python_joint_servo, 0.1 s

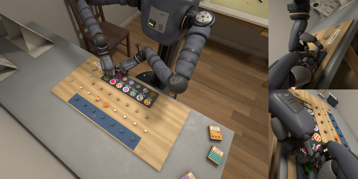R joints 86 51 -110 120 66 -35 15, 433 -95 841, 0 0 -100, 45 89 0, 21, tips 16 22 106, 17 71 107, 6 43 74, -10 40 66, -22 39 59. L joints 68 19 -114 129 -3 -85 97, 377 -54 833, 30 -16 -94, -83 44 -34, 0, tips 33 -78 94, 29 -110 122, 5 -40 64, -10 -37 59, -22 -38 54. Torso joints 663. Base. Camera 785 421 1582, -41 -36 -84, -67 74 1
right.servo_j([1.500, 0.882, -1.926, 2.095, 1.152, -0.608, 0.265])
right.gripper.move(0.021)
right.move_thumb(0.016, 0.022, 0.106)
right.move_index(0.017, 0.071, 0.107)
right.move_middle(0.006, 0.043, 0.074)
right.move_ring(-0.010, 0.040, 0.066)
right.move_little(-0.022, 0.039, 0.059)
left.servo_j([1.194, 0.330, -1.981, 2.252, -0.050, -1.482, 1.699])
left.gripper.move(0.000)
left.move_thumb(0.033, -0.078, 0.094)
left.move_index(0.029, -0.110, 0.122)
left.move_middle(0.005, -0.040, 0.064)
left.move_ring(-0.010, -0.037, 0.059)
left.move_little(-0.022, -0.038, 0.054)
torso.move(0.663)
base.move(0.000, 0.000, 0.000)

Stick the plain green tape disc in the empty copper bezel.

right.servo_j([1.500, 0.882, -1.926, 2.094, 1.153, -0.608, 0.264])
right.move_thumb(0.017, 0.022, 0.107)
right.move_index(0.017, 0.072, 0.107)
right.move_little(-0.021, 0.039, 0.060)
left.servo_j([1.183, 0.331, -1.988, 2.231, -0.065, -1.464, 1.701])
left.move_middle(0.005, -0.041, 0.064)
